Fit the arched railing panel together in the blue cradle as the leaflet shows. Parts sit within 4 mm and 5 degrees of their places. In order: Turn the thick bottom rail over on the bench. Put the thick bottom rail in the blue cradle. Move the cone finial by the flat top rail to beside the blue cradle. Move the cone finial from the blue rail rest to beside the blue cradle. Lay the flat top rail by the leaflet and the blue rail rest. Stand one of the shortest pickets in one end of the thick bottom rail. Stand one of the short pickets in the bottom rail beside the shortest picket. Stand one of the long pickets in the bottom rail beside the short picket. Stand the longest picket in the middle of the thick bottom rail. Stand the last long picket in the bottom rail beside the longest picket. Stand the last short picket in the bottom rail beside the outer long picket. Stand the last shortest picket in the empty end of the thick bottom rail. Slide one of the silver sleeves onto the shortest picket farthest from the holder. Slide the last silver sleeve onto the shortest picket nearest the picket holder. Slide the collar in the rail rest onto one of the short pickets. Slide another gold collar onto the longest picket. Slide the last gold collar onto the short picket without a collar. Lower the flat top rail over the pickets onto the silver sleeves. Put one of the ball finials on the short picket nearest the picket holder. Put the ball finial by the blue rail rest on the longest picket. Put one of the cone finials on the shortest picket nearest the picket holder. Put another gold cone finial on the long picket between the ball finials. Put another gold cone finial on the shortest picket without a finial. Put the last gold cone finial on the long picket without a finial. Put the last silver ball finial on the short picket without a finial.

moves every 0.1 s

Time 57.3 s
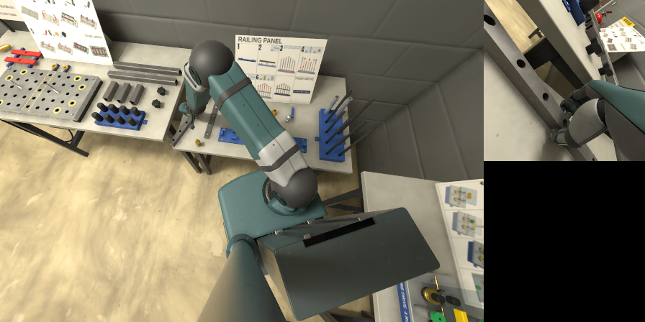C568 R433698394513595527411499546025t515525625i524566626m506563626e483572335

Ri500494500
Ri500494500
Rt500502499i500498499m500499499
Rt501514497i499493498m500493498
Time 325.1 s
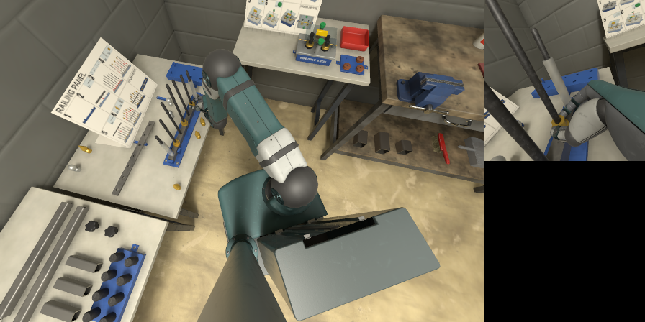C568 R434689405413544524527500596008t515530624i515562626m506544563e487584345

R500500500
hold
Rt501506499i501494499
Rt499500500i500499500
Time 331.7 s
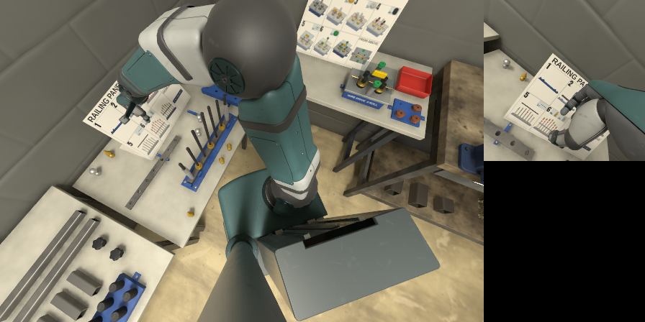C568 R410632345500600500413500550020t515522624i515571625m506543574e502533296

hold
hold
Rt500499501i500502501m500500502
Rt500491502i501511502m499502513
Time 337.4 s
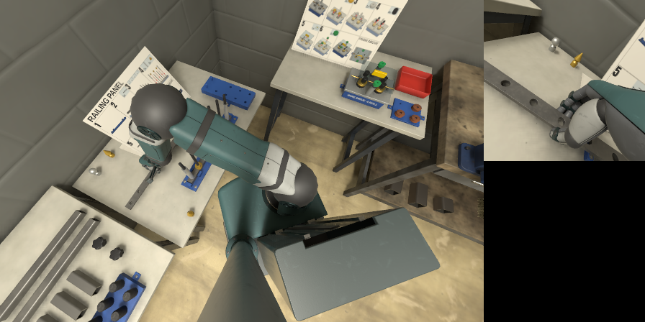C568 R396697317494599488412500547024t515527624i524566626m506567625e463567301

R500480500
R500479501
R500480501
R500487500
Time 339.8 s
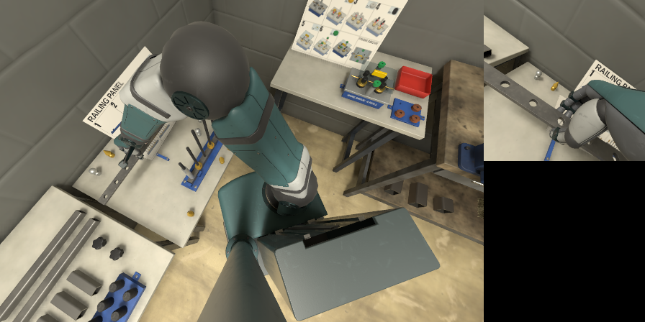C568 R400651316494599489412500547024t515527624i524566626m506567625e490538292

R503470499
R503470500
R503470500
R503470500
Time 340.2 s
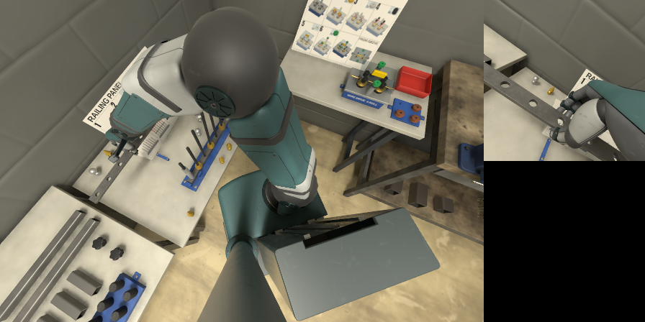C568 R401639316494599489412500547024t515527624i524566626m506567625e497534290

R503470499
R503470500500500500500
R503470500
R503471500
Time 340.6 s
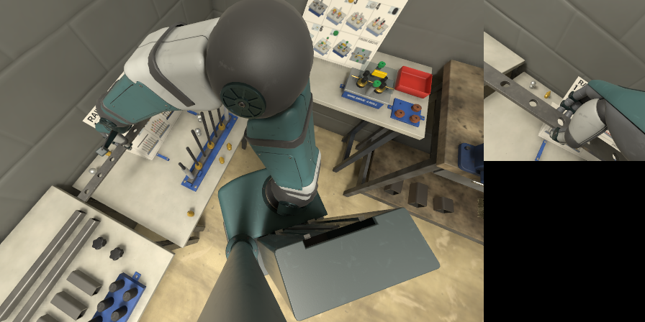C568 R402628316494599489412500547024t515527624i524566626m506567625e504531288

R503472499
R503475499
R503478500
R502484500
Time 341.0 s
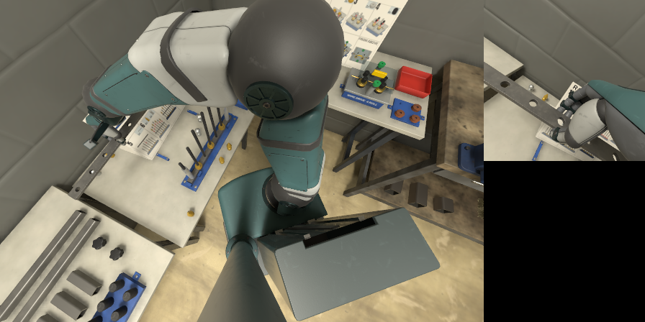C568 R403620316494599489412500547024t515527624i524566626m506567625e509529286

R501488500
hold
hold
hold
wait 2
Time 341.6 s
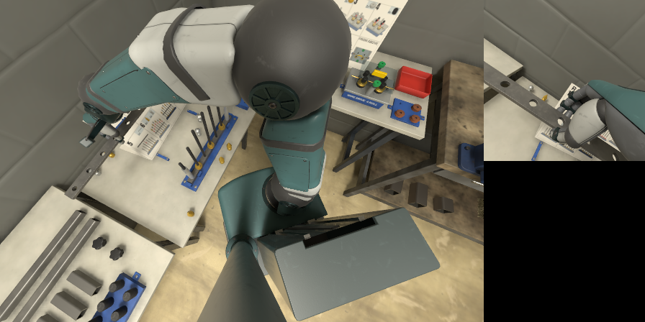C568 R403618315494599489412500547024t515527624i524566626m506567625e510528286

B500500497
B498500490
B496500479
R501497501 B493500467
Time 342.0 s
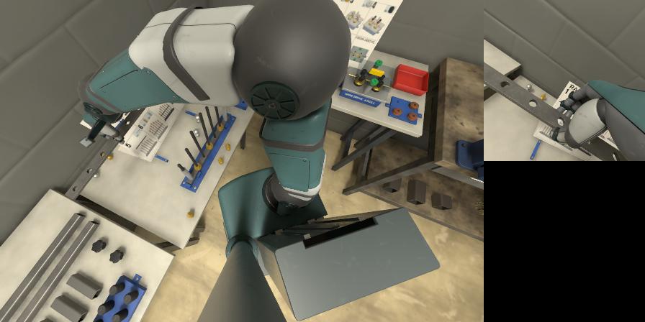C568 R403618315494599489412500547024t515527624i524566626m506567625e510528285

B490500456
B488501446
R502498500 B487501437
B485501430
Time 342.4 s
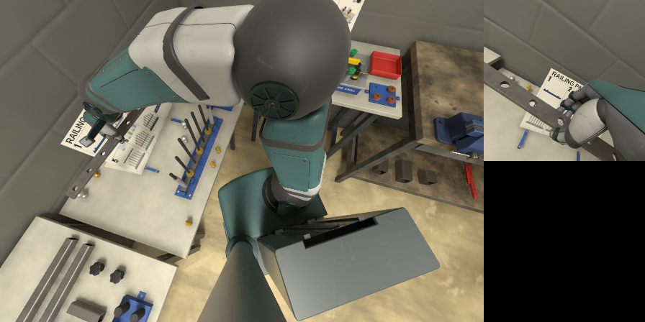C568 R404617316494599489412500547024t515527624i524566626m506567625e510528286

B484501425
R501497500 B483501420
B482501417
B481501415
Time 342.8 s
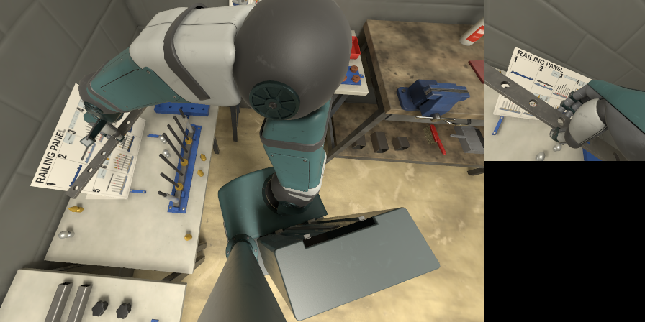C568 R404618316494599489412500547024t515527624i524566626m506567625e510528286

R501497500500500500500 B482501415
Ri498486496m500491497 B482501417
B483501421
B484501426
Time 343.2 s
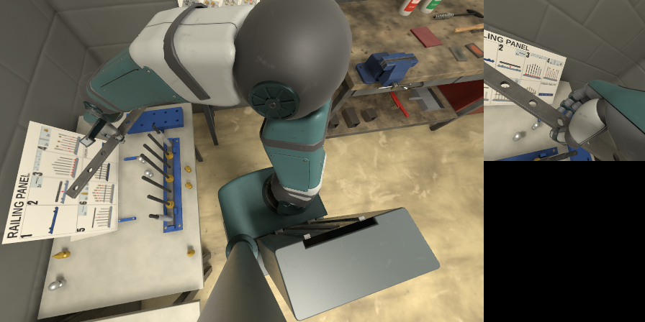C568 R404617316494599489412500547024t515527624i523566626m506567625e510528286

B486501432
B487501441
R500498500 B489501451
B492501462
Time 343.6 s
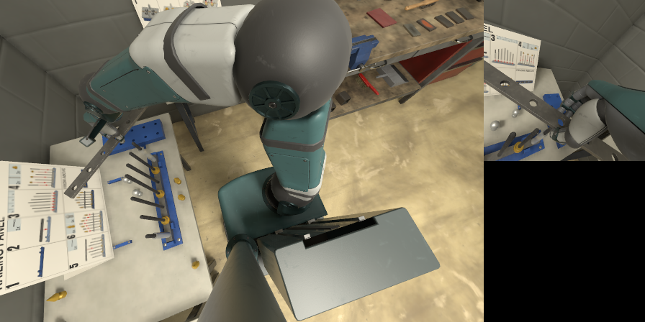C568 R404617316494599489412500547024t515527624i523566626m506567625e510528285

R500498499 B494501473
B496500484
R500497499 B500500494
B507500500
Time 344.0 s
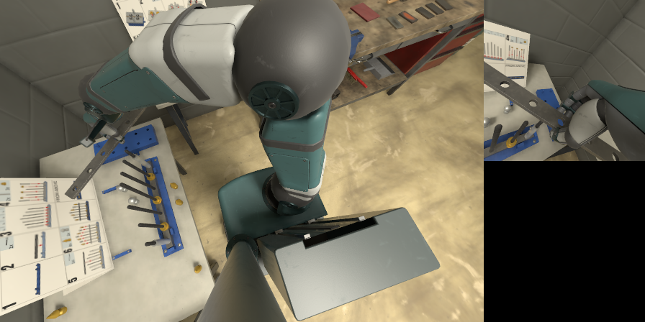C568 R403617316494599489412500547024t515527624i523566626m506567625e510528286

B517500503
B527500503
B537501503
B546501504
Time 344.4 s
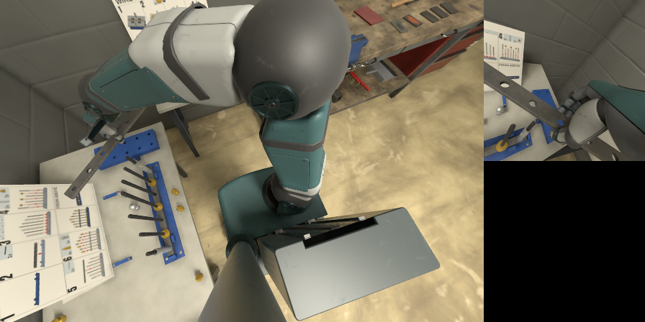C568 R403617316494599489412500547024t515527624i523566626m506567625e510528286

B554501503
B561500502
B566500504
R501498500 B570501506
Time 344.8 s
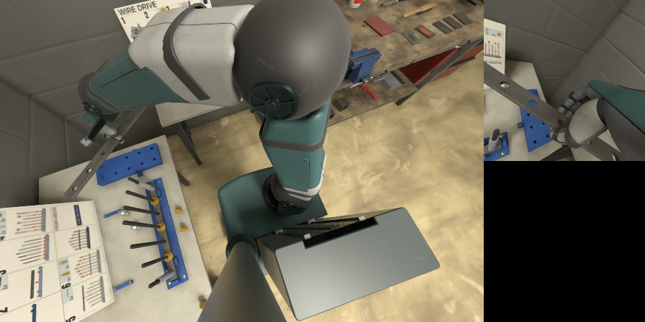C568 R403617316494599489412500547024t515527624i523566626m506567625e509528289

B572501507
B573501505
B572500504
B571500504
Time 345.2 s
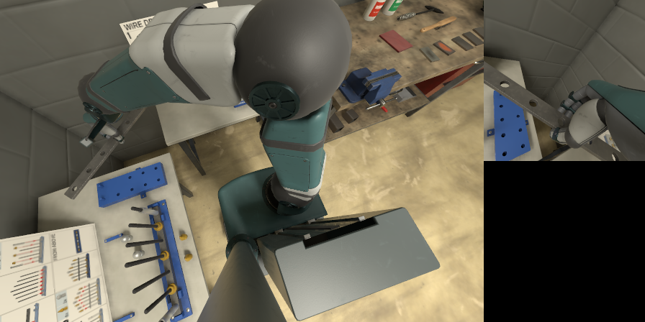C568 R404617315494599489412500547024t515527624i523566626m506567625e510528286

B567500505
B562500506
B554500505
B547500504
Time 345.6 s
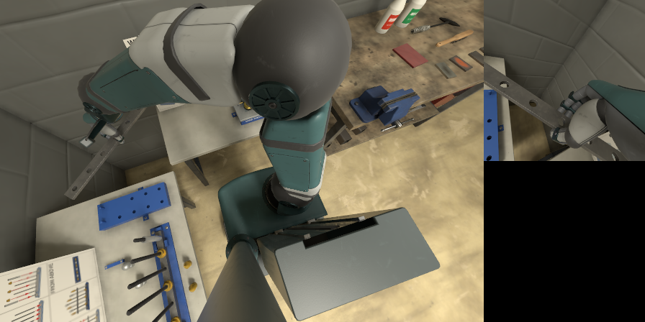C568 R404618315494599489412500547024t515527624i523566626m506567625e510528285

B539500503
B529500502
B519500501
B508500501
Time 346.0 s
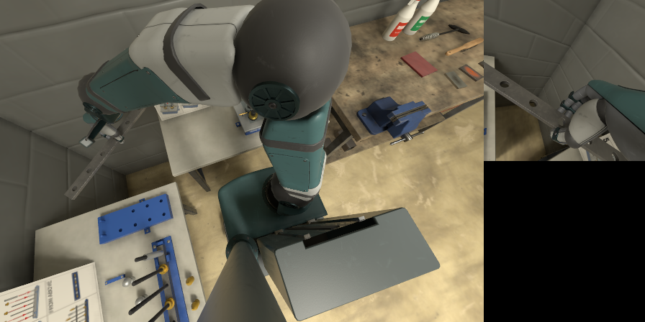C568 R404618315494599489412500547024t515527624i523566626m506567625e510528286

B502500505
B499500513
B500500523
R500498500 B500500533
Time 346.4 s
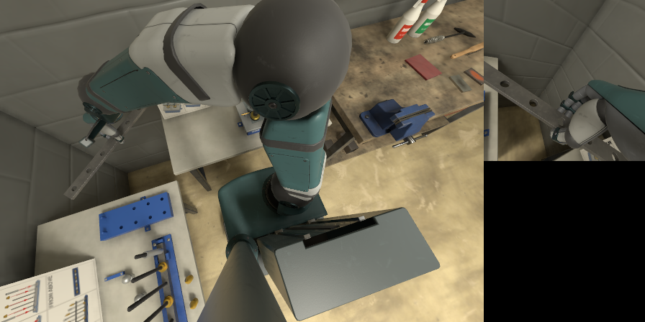C568 R403617315494599489412500547024t515527624i523566626m506567625e510528286

B500500543
B500500551
R500497499 B500500559
B500500566
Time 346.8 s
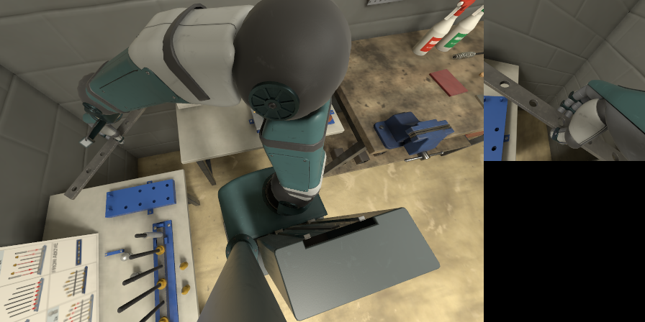C568 R403617315494599489412500547024t515527624i523566626m506567625e510528286

R500498499 B500500572
B500500577
B500500581
R501497499500500500500 B500500584
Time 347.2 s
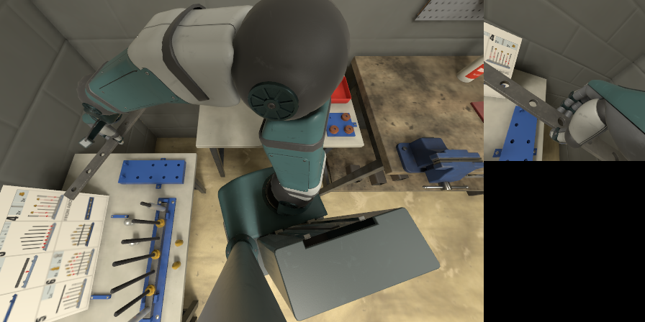C568 R403618315494599489412500547024t515527624i523566626m506567625e510528286

B500500586
B500500587
B500500586
B500500584
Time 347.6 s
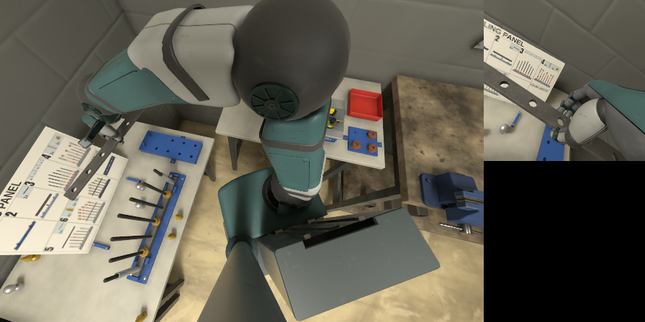C568 R403617315494599488412500547024t515527624i523566626m506567625e510528286

B500500581
B500500577
B500500572
B500500566
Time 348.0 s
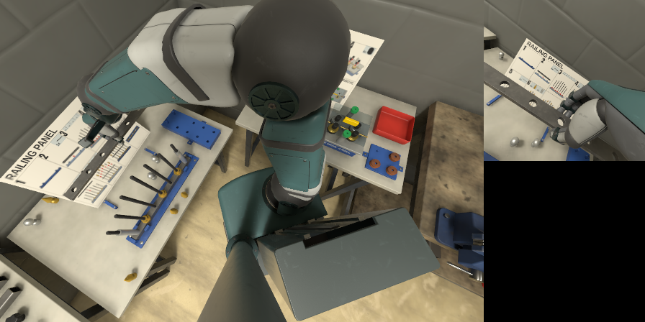C568 R403617315494599489412500547024t515527624i523566626m506567625e510528286

B500500558
R501498501 B500500550
Rt504522493i499486495m500490496 B500500541
B500500532
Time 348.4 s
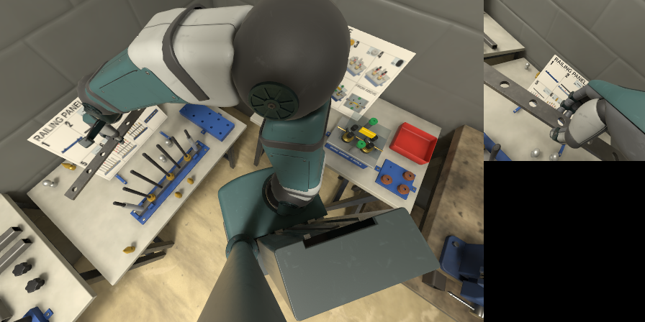C568 R403618315494599489412500547024t515527624i523566626m506567625e510528286

R501497500 B500500522
R501497501 B500501512
hold
hold
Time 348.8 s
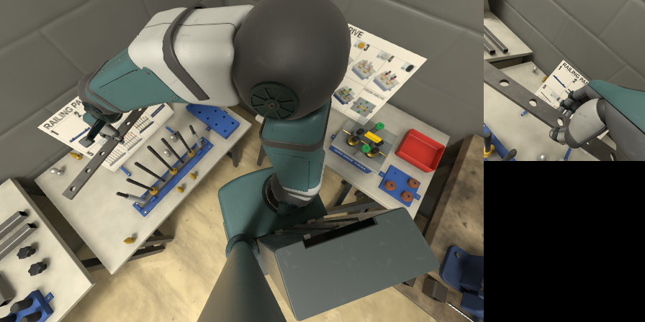C568 R403617316494599489412500547024t516527624i524566625m507567625e510528286

hold
hold
R503499500499501500500 B500500500
R507501501498503500500
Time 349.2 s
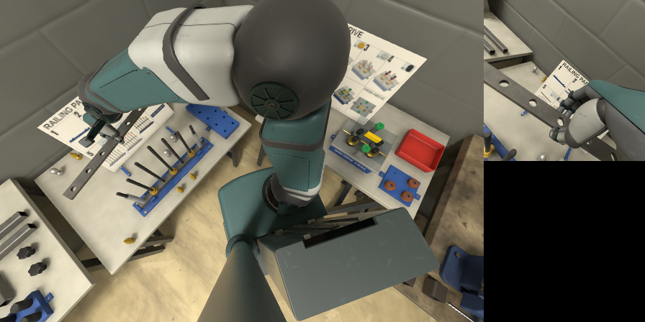C568 R404618315494599488412500548024t516527624i524566625m507567625e510528286

R511504501497505500500
R514506501496507500500
R516506503495508500500
R518505504495509500500
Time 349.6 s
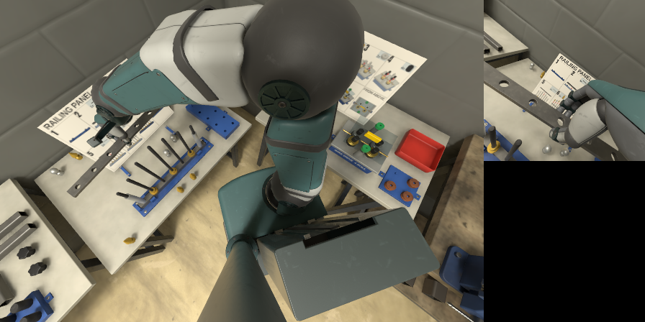C568 R409621316493598483417503555024t516527624i524566625m507567625e512528285

R517503505495509500500
R515502505496508500500
R511500504497506500500
R507499503498504499500
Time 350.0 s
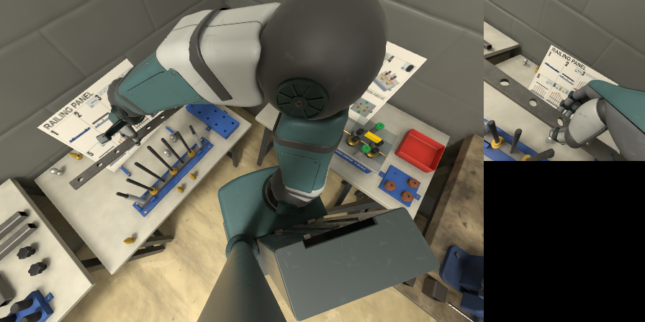C568 R414622317491597479423506563024t516527624i524566625m507567625e516527285

R504498502
hold
R501498500500500500500
R501498500
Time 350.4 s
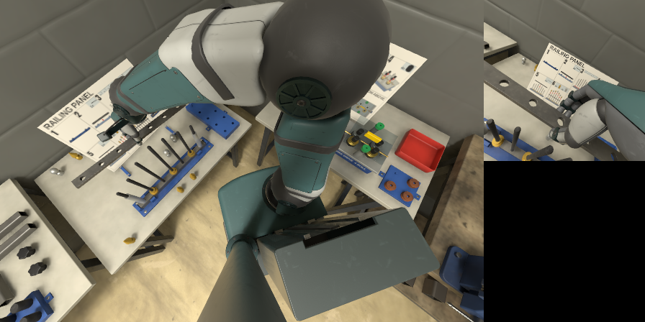C568 R415623318491597478424508565024t516527624i524566625m507567625e516527285

R502498500
R505500498500500501500
R510502495501499501500
R514503492501499502500
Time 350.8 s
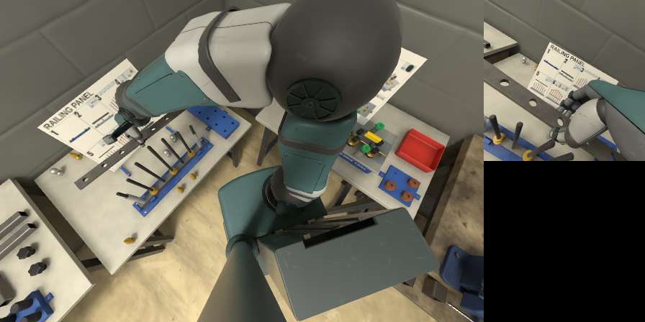C568 R418624317490597478424507565024t516527624i524566625m507567625e517527284

R517504491501499502500
R516505492501499501500
R513505494501498501500
R507506496
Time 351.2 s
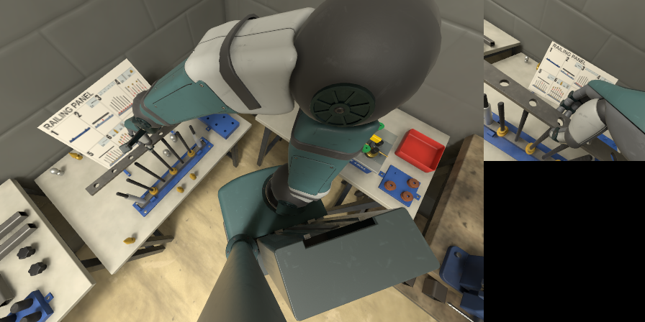C568 R423627314488597480423504563024t516527624i524566625m507567625e522526282

R502506498
hold
hold
R501498500
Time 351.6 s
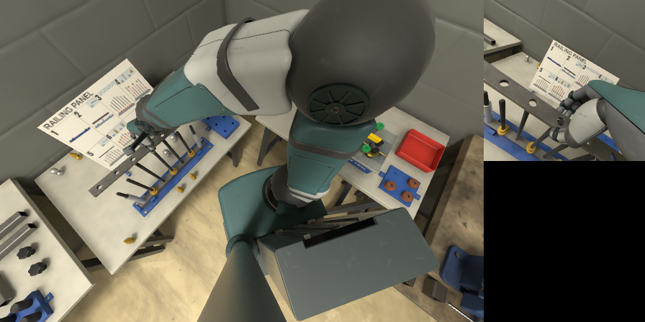C568 R423628313488597480423504563024t516527624i524566625m507567625e521526283

Rt505523493
hold
R498502500500500501500
R495506499500500502500
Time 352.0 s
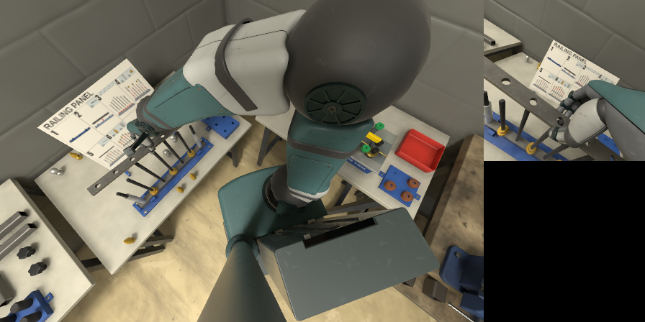C568 R423629313487597480423503563024t517526624i524566625m507566625e520526283

R494509499
R496509499499501501500
R499509500
R500508500500500501500
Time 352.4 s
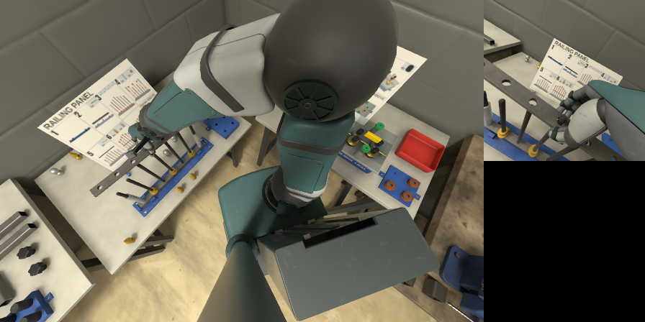C568 R421634313486597479423503564024t517526624i524566625m507566625e516527284

R500508500t502523493
R500506500
R501503500
hold
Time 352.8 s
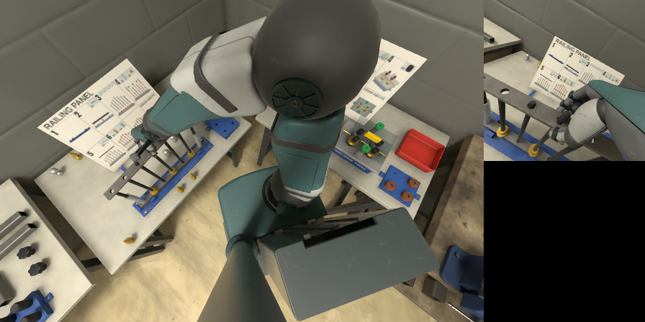C568 R421637313486597480423502564024t516526624i524566625m507565624e514527285

hold
hold
hold
R501500499500499499500
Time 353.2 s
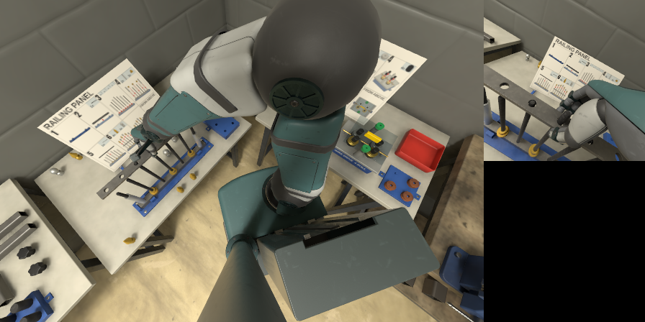C568 R421637313486597479423502564024t516526624i524565625m507566625e514527285

R501502499500498498500
R500504499500498497500
R500505499500498498500
R501507499
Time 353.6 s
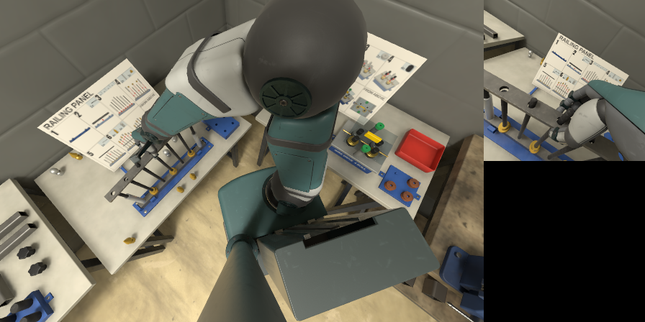C568 R421640313490597480421505562024t516526624i524565625m507565625e512528286

R501507500
R501507500
R501507500500500500500
R501507500
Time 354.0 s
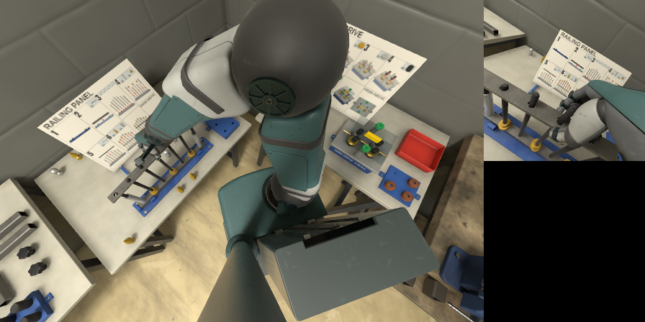C568 R421643313490597480421505562024t516526624i524565625m507565625e510529287

R500505500
R500503500
hold
R501498500
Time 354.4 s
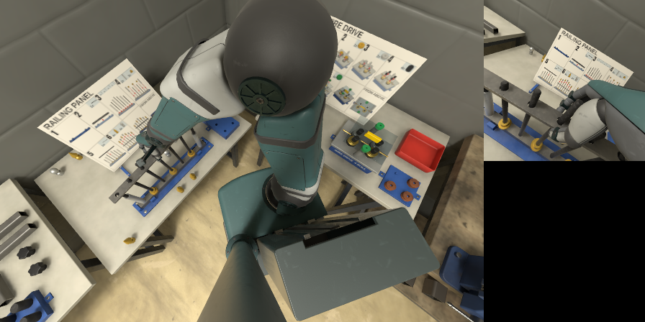C568 R421645313490597480421505562024t516526624i524565625m507565625e508529287

hold
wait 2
R500497501500501501500
R500496501
R500498502500501502500
